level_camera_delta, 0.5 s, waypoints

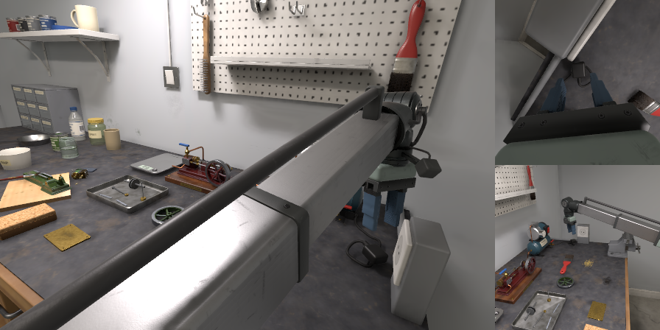R 285 269 433, 4 99 -13, -95 0 -32, 47. Camera 377, 2 35 94, 100 -5 0

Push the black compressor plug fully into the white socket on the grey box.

R504555493512509503500
